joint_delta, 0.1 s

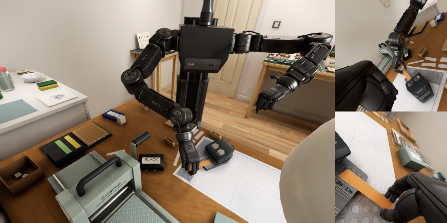R joints 57 31 -76 84 38 -53 40, 596 -94 19, 1 -3 -100, 94 35 0, 19, tips 13 23 105, 20 54 105, 6 55 105, -8 34 54, -18 33 49. L joints 105 65 -113 114 116 -34 -32, 480 163 212, 8 -18 -98, -40 89 -20, 0, tips 18 -37 68, 14 -40 105, 5 -37 63, -9 -34 56, -19 -32 50. Torso joints 685. Base. Camera 999 -198 520, -85 2 -53, 0 100 4

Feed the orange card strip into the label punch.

R497494500505488490515485t500502500i500500500m500499500r500500500l500500500 L490466492493478528529500t500500500i500500500m500500500r500500500l500500501 B500500500
